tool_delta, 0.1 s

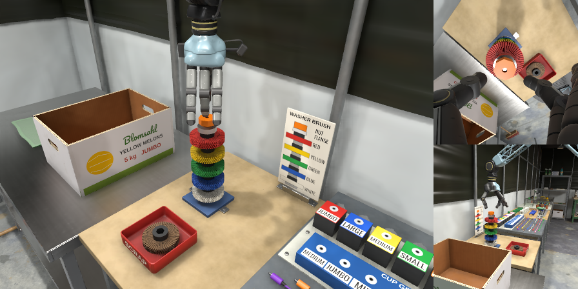R -27 325 760, 0 100 0, -1 0 -100, 62, tips 0 -44 175, 30 111 168, 0 41 177, -30 112 168. Camera 664, 0 51 86, 100 0 0

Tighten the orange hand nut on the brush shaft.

R487517466500500485518t500490501i500510492m500508501r500510492
